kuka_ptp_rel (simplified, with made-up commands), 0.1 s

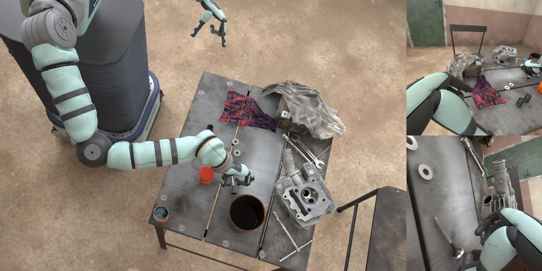R joints 50 55 -35 83 50 -64 26, 660 -363 37, 15 -41 -90, 94 35 0, 19, tips 13 17 90, 14 61 91, 5 36 62. L joints 42 35 -31 135 59 -90 117, 449 11 173, -3 -75 -66, -99 -4 10, 60, tips 13 11 103, 13 -88 104, 6 -36 62. Torso joints 152. Camera 589 -713 1198, -6 38 -92, 95 30 6

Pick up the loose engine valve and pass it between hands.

R: PTP_REL {A1 -0.14, A2 -0.33, A3 -0.13, A4 -0.47, A5 -0.48, A6 0.55, A7 -0.15}
R: GRIP(19.3)
L: GRIP(60.2)
